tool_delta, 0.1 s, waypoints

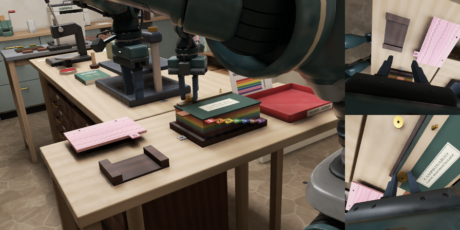R 26 321 1021, -1 100 1, 96 1 -29, 27. L -116 242 836, 0 100 0, -52 0 85, 50. Base. Camera 423, -3 35 94, 100 8 0

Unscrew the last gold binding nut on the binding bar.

R500501499499500499489 L500499500500500501500 B500500499
